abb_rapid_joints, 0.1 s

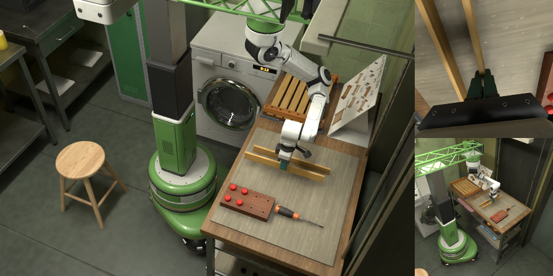R joints -49 54 121 126 -43 -91 91, 518 -136 924, 0 0 -100, 2 -100 0, 9. Torso joints 605. Base. Camera 673 -1287 2311, -28 62 -73, 91 40 -1
MoveAbsJ [-48.8,53.5,121.3,126.4,-43.4,-90.9,91.3], vmax, fine, tool0;
g_MoveTo 9.0;
Set_torso [605.3];
Set_base [0.0,0.0,0.0];

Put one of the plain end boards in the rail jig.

MoveAbsJ [-55.0,56.5,119.7,133.4,-46.5,-94.4,86.7], vmax, fine, tool0;
g_MoveTo 0.4;
Set_base [0.0,-0.1,0.0];
